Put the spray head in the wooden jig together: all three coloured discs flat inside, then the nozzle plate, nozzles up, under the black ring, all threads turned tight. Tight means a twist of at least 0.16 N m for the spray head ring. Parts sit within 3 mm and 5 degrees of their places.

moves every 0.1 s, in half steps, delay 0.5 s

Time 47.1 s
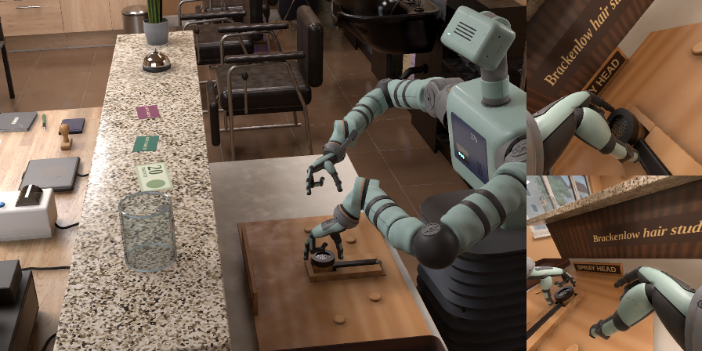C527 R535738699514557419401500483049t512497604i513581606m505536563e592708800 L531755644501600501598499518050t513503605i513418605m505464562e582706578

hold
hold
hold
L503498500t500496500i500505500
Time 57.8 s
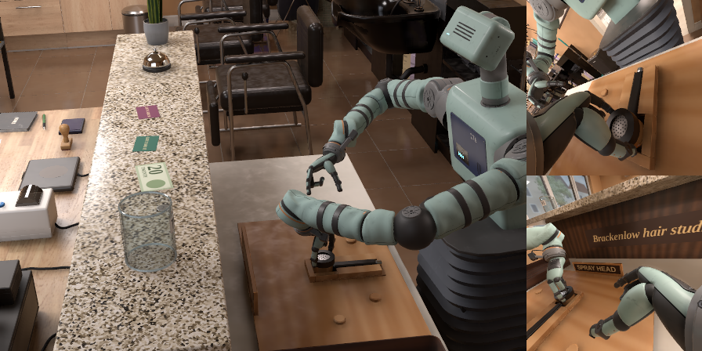C527 R535738699514557419401500483049t512497604i513581606m505536563e592708800 L531755644500600500450500413041t513497605i512425605m506463553e576703585

L502498499501406502500
L502498499500406500500m500500502
L503496500500406500500
L502496499501406502500
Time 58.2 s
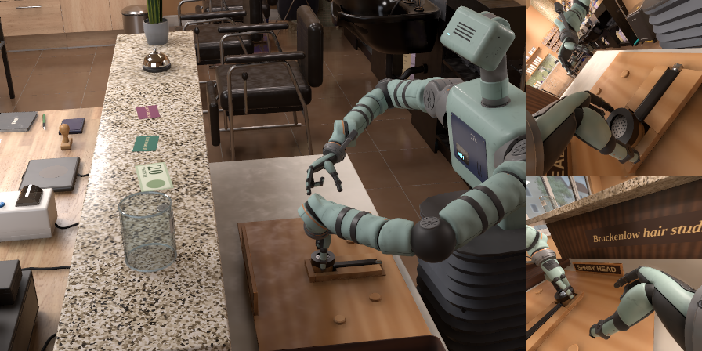C527 R535738699514557419401500483049t512497604i513581606m506536563e592708800 L531756644500600499514499401050t513503605i512418605m506464559e584701571

L499496498501404502500
L500496500501404502500
L502496499498404501500
L502498499498412501500
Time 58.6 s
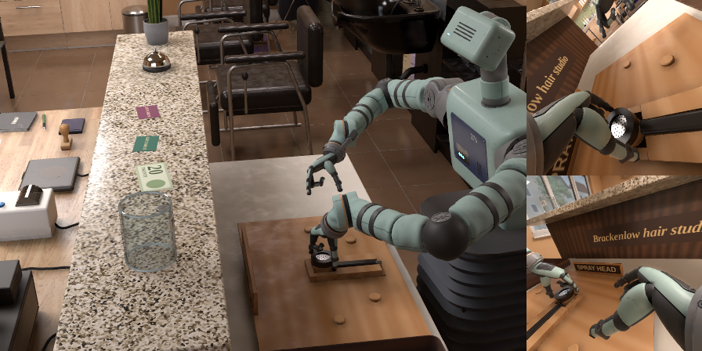C527 R535738699514557419401500483049t512497604i513581606m505536563e592708800 L531756644501600499575498434050t513503605i512418605m506464562e586696567

L502498499498426501500
L502496499497450500500
L502496499497478500500
hold
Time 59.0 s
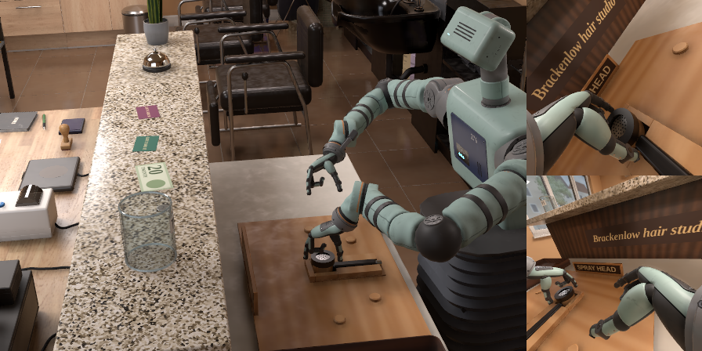C527 R535738699514557419401500483049t512497604i513581606m505536563e592708800 L531755644501600501600499501049t513503605i512418605m506464562e582700574

hold
L502498499500500500500
Lt500495500i501505500
hold
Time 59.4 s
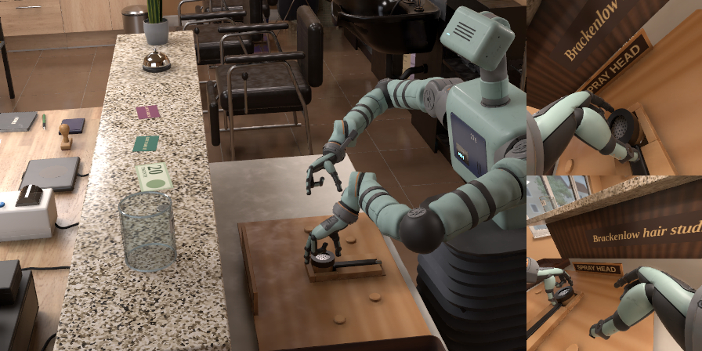C527 R535738699514557419401500483049t512497604i513581606m506536563e592708800 L531755644500600500593500538050t513503605i512418605m506464562e577701582

L503496498
Lt500496500i500505500
Lt500496500i500505500
Li500505500
Lt500499500i500505500
